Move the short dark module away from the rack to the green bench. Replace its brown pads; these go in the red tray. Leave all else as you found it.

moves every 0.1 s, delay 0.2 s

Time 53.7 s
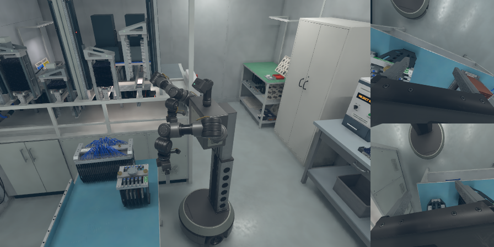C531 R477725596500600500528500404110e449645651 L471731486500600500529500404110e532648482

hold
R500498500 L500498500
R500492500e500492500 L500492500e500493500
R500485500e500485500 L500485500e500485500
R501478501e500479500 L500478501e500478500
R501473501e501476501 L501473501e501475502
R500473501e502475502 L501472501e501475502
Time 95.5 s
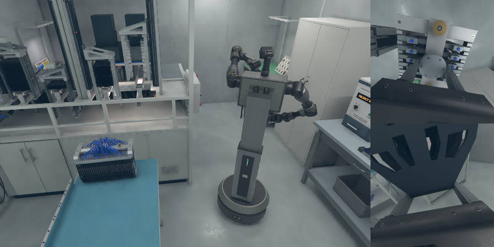C531 R686793767408520534535501594097e789738711 L669725774500600498535502594062e625631810

B575503539
B574503537
B574503537
B572503537
B573503537
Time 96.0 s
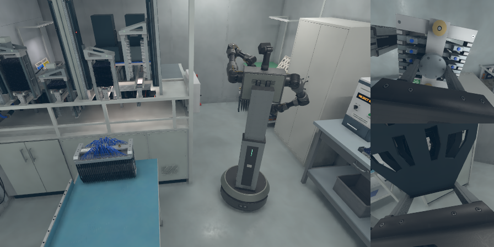C531 R686793809404520520521501598097e796738768 L668725813500600498520502598062e619631841

B571503536
R499499498 B570502535
B567502533
B565502534
B561502533
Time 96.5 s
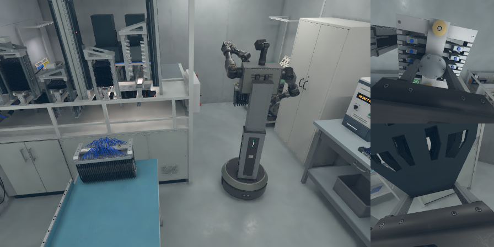C531 R680793848402520507507501600097e795738824 L662725850500600498507502600062e610631871

B560502531
B557502529
B552502526
B547501523
L501490496 B544501521
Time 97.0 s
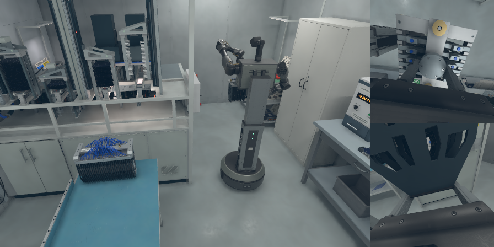C531 R671793879402520495495501600097e788738868 L653725879500600498495502600062e598631893

B539501520
B534501518
R501499497 L501491497 B529501515
B524501512
B518501509
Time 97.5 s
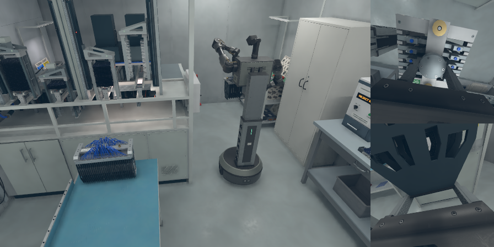C531 R664793899403520488488501599097e781738897 L645725897500600498487502599062e590631908

B513501506
B508501504
B504501503
B503501502
B505501502
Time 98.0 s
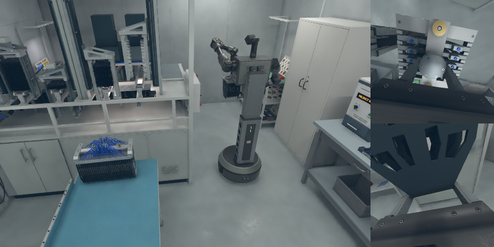C531 R662793905403520486486502599097e779738905 L643725903500600498486502599062e588631913

L500491499 B509501502
B513501501
B517500498
B521500497
B524500497
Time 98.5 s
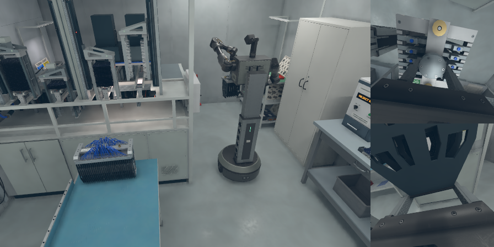C531 R660793910403520485485501599097e778738912 L642725908501600498485502599062e586631917

B527500497
B531500496
B535500496
B539500496
B541500496
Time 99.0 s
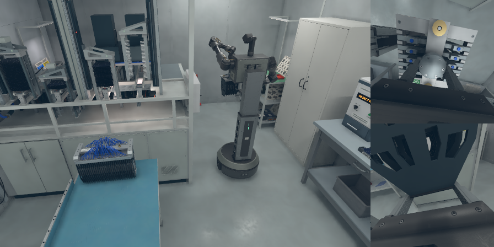C531 R658792926403520485485501599097e775738928 L640725923500600499484502599062e584631933

B544500496
B547499496
B550499496
B553499498
B556499500
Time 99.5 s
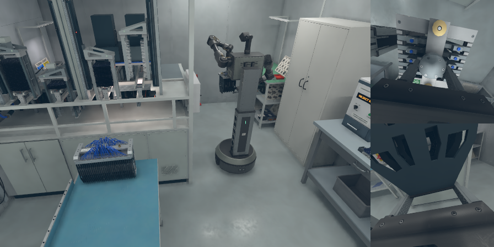C531 R655792951403520485485501599097e773738952 L637725948500600498485502599062e581631958

B559499500
B561499501
B562499501
B566500502
B566500502
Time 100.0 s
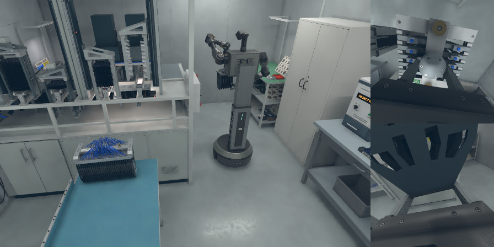C531 R651793983403520486486501599097e769738984 L633725981500600498485502599062e577631990

B567500501
B571500501
B571500501
B572500501
B574500501
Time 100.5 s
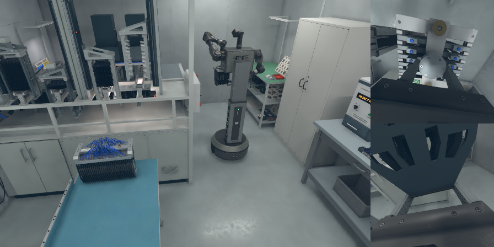C531 R645793999403520485485501599097e763738999 L627725999500600498484502599062e572631999

B574500501
B576500501
B576500501
B576500501
B577500501
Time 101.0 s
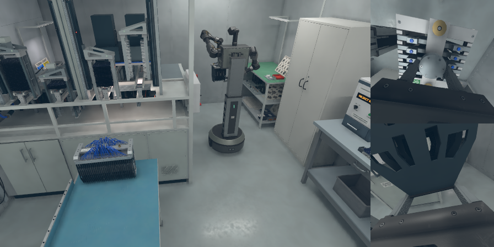C531 R640793999403520485485501599097e758738999 L622725999500600498484502599062e566631999

B575500501
B576500501
B575500501
B573500501
B573500501
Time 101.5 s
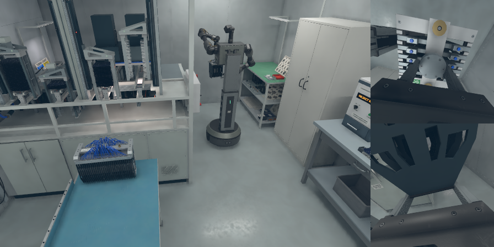C531 R634793999403520484484502599097e752738999 L616725999500600498484502599062e560631999

B573500501
B570500500
B569500500
B568500501
B567500501
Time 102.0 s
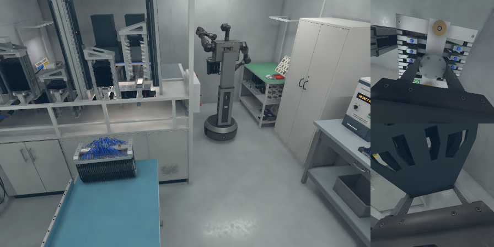C531 R628793999403520484484502599097e746738999 L610725999501600498484502599062e554631999

B563500501
B562500501
B560500501
B557500500
B556500500
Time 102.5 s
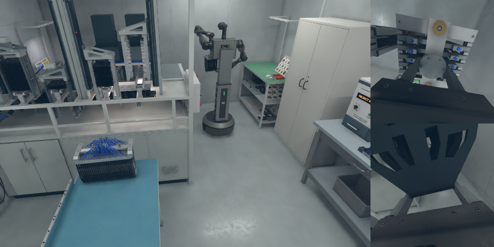C531 R623793999403520484484502599097e741738999 L605725999501600498483502599062e549631999

B552500501
B549500501
B546500500
B543500500
B540500501
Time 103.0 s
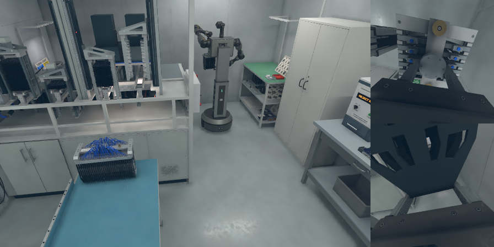C531 R619793999403520484484502599097e737738999 L601725999501600498483502599062e545631999

R501499498 B537500501
B534500500
B530500500
B526500500
B523500500
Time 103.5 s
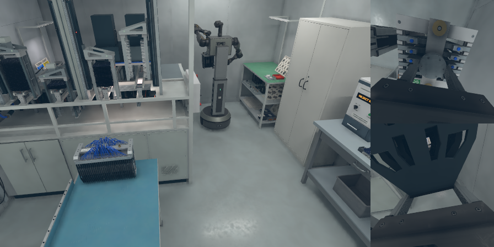C531 R616793999403520484484502599097e734738999 L598725999501600498483502599062e542631999

B520500500
B516500501
B512500501
B508500500
B505500500
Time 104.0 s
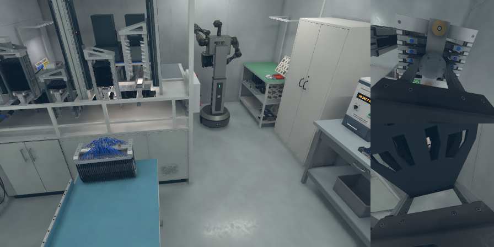C531 R614793999403520483483502599097e732738999 L596725999501600498483502598062e540631999

B503500498
B506500489
B513499476
B521499463
B528498453
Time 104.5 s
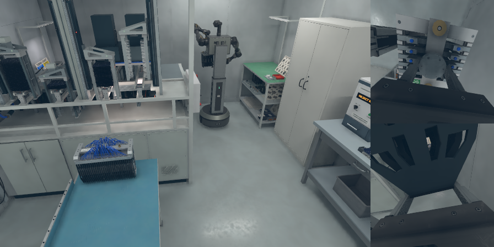C531 R616792999403520487487501599097e734738999 L598725999501600499486501599062e543631999

L504492505 B533498444
R503500501 B538497436
B541497431
B543497427
B543497427
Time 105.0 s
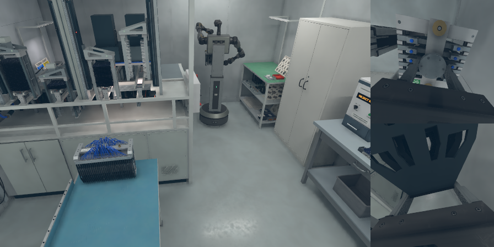C531 R636793999403520509510501600097e751738999 L618725999500600498509502600062e566631999

B542497428
B541497430
B537497438
B532498446
B527498456
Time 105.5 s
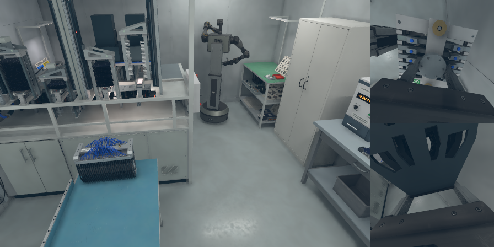C531 R665793999409520535536502593097e767738999 L648725999499600498536502593062e604631999

L497490495 B520499467
B512499479
R497499498
L495490497
hold
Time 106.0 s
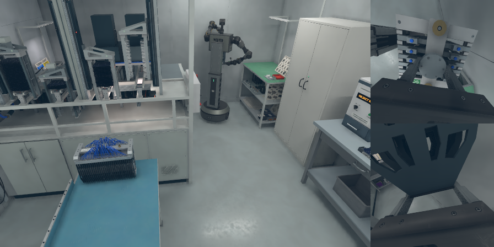C531 R677793999413520544546502589097e773738999 L661725999499600498545502589062e621631999

hold
hold
R501500499
hold
R499499498
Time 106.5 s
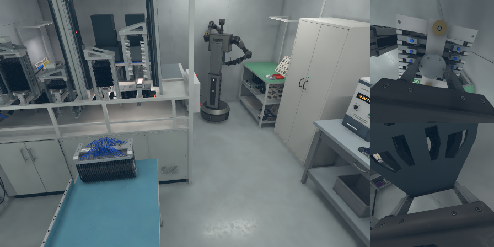C531 R677793999413520545546501589097e773738999 L661725999499600498545502589062e620631999

hold
hold
L500491498
B500500498
B500500491
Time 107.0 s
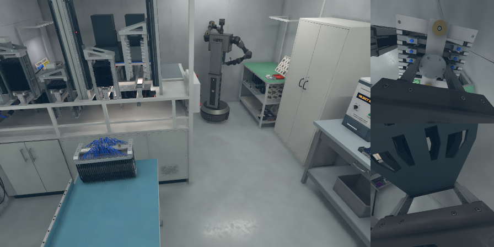C531 R676793999413520545546501589097e773738999 L660725999500600498545502589062e621631999

B499500481
B499500471
B499500461
B498500453
B497500445
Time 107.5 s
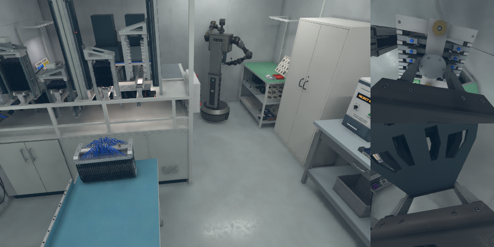C531 R682793999417520552553501585097e773738999 L667725999499600498553502585062e631631999

R501499498 B498500437
R500499497 L500491497 B498500431
B497500427
B496500425
B496500420
